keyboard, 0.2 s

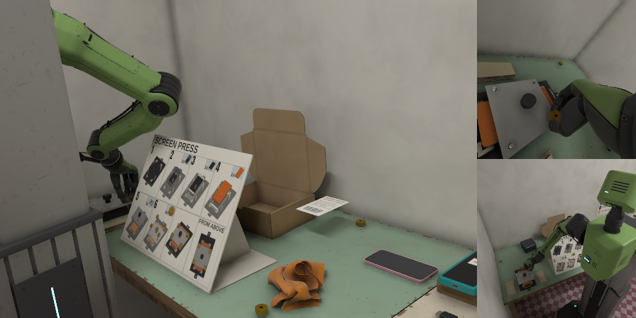R -402 477 1455, 0 100 -1, 31 1 95, 17, tips 15 31 124, 23 64 125, 7 63 124, -10 40 62. Base. Camera 528, -3 26 97, 99 10 0

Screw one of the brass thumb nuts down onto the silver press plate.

> a1 i1 e23 l1 x15 thumb -1 2 -1 middle -1 -1 0 ring 0 0 -1
